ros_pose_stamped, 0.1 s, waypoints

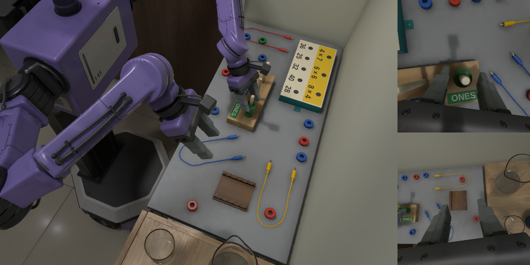R 519 -203 355, 56 7 -83, 12 -99 0, 48. L 545 137 99, 44 -15 -89, -32 -95 0, 48. Camera 630 -547 974, -19 49 -85, 93 38 1
right_pose: {position: {x: 0.5185, y: -0.2025, z: 0.3548}, orientation: {x: -0.955, y: -0.057, z: -0.292, w: 0.018}}
right_gripper: {position: 0.0476}
left_pose: {position: {x: 0.5453, y: 0.1371, z: 0.0988}, orientation: {x: 0.958, y: -0.158, z: 0.236, w: 0.037}}
left_gripper: {position: 0.0482}

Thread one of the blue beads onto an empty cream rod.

right_pose: {position: {x: 0.5179, y: -0.2026, z: 0.3546}, orientation: {x: -0.954, y: -0.058, z: -0.294, w: 0.021}}
left_pose: {position: {x: 0.5100, y: 0.1443, z: 0.1088}, orientation: {x: 0.958, y: -0.158, z: 0.236, w: 0.038}}
